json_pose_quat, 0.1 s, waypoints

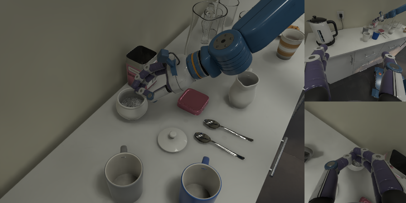R 638 -495 976, 77 -29 -57, -16 -95 27, 0, tips 0 -5 145, 12 3 146, -12 5 146. L 629 334 1126, 31 -88 -36, -94 -34 3, 126, tips 0 75 145, 12 -74 147, -12 -74 147. Camera 697 -30 1436, -13 -66 -74, -98 19 1
{"right": {"position": [0.638, -0.495, 0.976], "rotation": [0.156, 0.885, -0.012, 0.438], "gripper": 0.000, "thumb": [0.000, -0.005, 0.145], "index": [0.012, 0.003, 0.146], "middle": [-0.012, 0.005, 0.146]}, "left": {"position": [0.629, 0.334, 1.126], "rotation": [0.334, 0.680, -0.465, 0.458], "gripper": 0.126, "thumb": [0.000, 0.075, 0.145], "index": [0.012, -0.074, 0.147], "middle": [-0.012, -0.074, 0.147]}}

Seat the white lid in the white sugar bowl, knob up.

{"right": {"position": [0.634, -0.488, 0.973], "rotation": [0.157, 0.887, -0.008, 0.434], "thumb": [0.000, -0.009, 0.145], "index": [0.012, 0.006, 0.146], "middle": [-0.012, 0.009, 0.146]}, "left": {"rotation": [0.335, 0.680, -0.466, 0.457]}}
